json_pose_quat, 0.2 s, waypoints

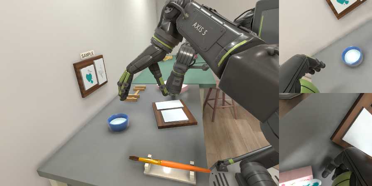R 404 -199 38, 22 -83 -51, 21 55 -81, 8, tips 15 30 124, 15 63 125, 6 44 75, -10 40 66, -21 39 60. L 498 162 173, 0 0 -100, -100 0 0, 96, tips 15 12 123, 21 -106 124, 4 -106 125, -13 -107 122, -28 -104 102. Base. Camera 433 568 341, 18 -91 -38, -98 -15 -11
{"right": {"position": [0.404, -0.199, 0.038], "rotation": [0.149, 0.040, 0.868, -0.472], "gripper": 0.008, "thumb": [0.015, 0.030, 0.124], "index": [0.015, 0.063, 0.125], "middle": [0.006, 0.044, 0.075], "ring": [-0.010, 0.040, 0.066], "little": [-0.021, 0.039, 0.060]}, "left": {"position": [0.498, 0.162, 0.173], "rotation": [0.001, 0.708, -0.707, -0.001], "gripper": 0.096, "thumb": [0.015, 0.012, 0.123], "index": [0.021, -0.106, 0.124], "middle": [0.004, -0.106, 0.125], "ring": [-0.013, -0.107, 0.122], "little": [-0.028, -0.104, 0.102]}, "base": [0.000, 0.000, 0.000]}

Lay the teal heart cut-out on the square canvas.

{"right": {"position": [0.402, -0.209, 0.036], "rotation": [0.145, 0.042, 0.869, -0.471], "index": [0.015, 0.062, 0.125], "middle": [0.006, 0.043, 0.074], "little": [-0.022, 0.039, 0.060]}}
